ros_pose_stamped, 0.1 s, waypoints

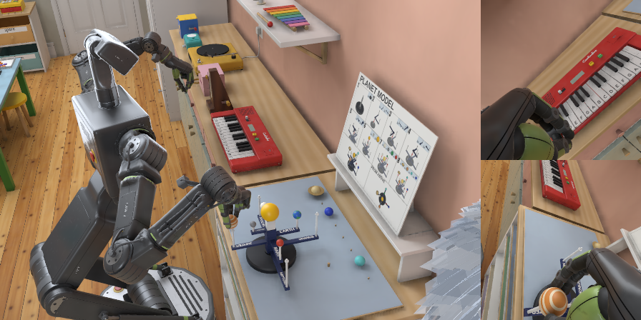R 185 -436 958, 0 0 -100, 73 69 0, 31, tips 14 22 124, 24 67 126, 6 67 125, -10 43 56, -22 42 51. L 389 312 1016, 0 0 -100, -91 42 0, 0, tips 15 -43 124, 24 -51 125, 5 -51 125, -10 -41 61, -22 -40 55. Base. Camera -257 -1346 1802, 39 74 -54, 87 -50 -5
right_pose: {position: {x: 0.1848, y: -0.4356, z: 0.9579}, orientation: {x: 0.396, y: 0.918, z: 0.001, w: 0.000}}
right_gripper: {position: 0.0305}
right_thumb: {thumb_x: 0.0144, thumb_y: 0.0216, thumb_z: 0.1242}
right_index: {index_x: 0.0238, index_y: 0.0674, index_z: 0.1258}
right_middle: {middle_x: 0.0065, middle_y: 0.0669, middle_z: 0.1248}
right_ring: {ring_x: -0.0101, ring_y: 0.0426, ring_z: 0.0559}
right_little: {little_x: -0.0218, little_y: 0.0415, little_z: 0.0510}
left_pose: {position: {x: 0.3885, y: 0.3118, z: 1.0156}, orientation: {x: -0.539, y: 0.842, z: 0.000, w: 0.001}}
left_gripper: {position: 0.0000}
left_thumb: {thumb_x: 0.0149, thumb_y: -0.0426, thumb_z: 0.1238}
left_index: {index_x: 0.0235, index_y: -0.0510, index_z: 0.1253}
left_middle: {middle_x: 0.0055, middle_y: -0.0506, middle_z: 0.1247}
left_ring: {ring_x: -0.0097, ring_y: -0.0413, ring_z: 0.0606}
left_little: {little_x: -0.0216, little_y: -0.0403, little_z: 0.0551}
base: {forward: 0.0000, left: 0.0000, turn_left: 0.000}

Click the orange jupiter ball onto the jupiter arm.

right_pose: {position: {x: 0.1851, y: -0.4358, z: 0.9587}, orientation: {x: 0.400, y: 0.917, z: 0.000, w: 0.001}}
right_gripper: {position: 0.0157}
right_thumb: {thumb_x: 0.0155, thumb_y: 0.0355, thumb_z: 0.1212}
right_index: {index_x: 0.0226, index_y: 0.0604, index_z: 0.1243}
right_middle: {middle_x: 0.0063, middle_y: 0.0609, middle_z: 0.1227}
right_ring: {ring_x: -0.0102, ring_y: 0.0426, ring_z: 0.0558}
right_little: {little_x: -0.0210, little_y: 0.0405, little_z: 0.0521}
left_pose: {position: {x: 0.3882, y: 0.3119, z: 1.0156}, orientation: {x: -0.545, y: 0.838, z: 0.001, w: 0.001}}
left_gripper: {position: 0.0002}
left_thumb: {thumb_x: 0.0151, thumb_y: -0.0452, thumb_z: 0.1230}
left_index: {index_x: 0.0236, index_y: -0.0486, index_z: 0.1249}
left_middle: {middle_x: 0.0063, middle_y: -0.0485, middle_z: 0.1241}
left_little: {little_x: -0.0204, little_y: -0.0400, little_z: 0.0553}
